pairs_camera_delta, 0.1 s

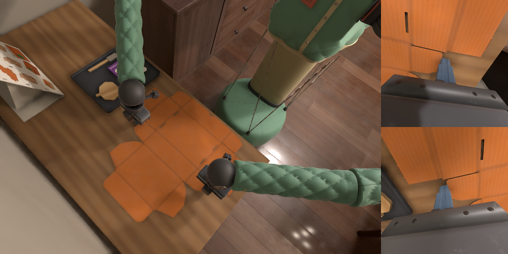R -213 -24 934, -12 42 90, 73 65 -21, 0. L 67 223 853, -11 42 90, 74 64 -21, 0. Base. Camera 866, 11 -42 -90

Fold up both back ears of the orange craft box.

R: position x=+4 y=+0 z=-8 rotation rx=-0.1 ry=+0.1 rz=-0.2 grip=+1 | L: position x=-1 y=-1 z=+2 rotation rx=+0.1 ry=+0.0 rz=+0.1 grip=+1 | base forward=+0 left=+0 turn_left=+0.0
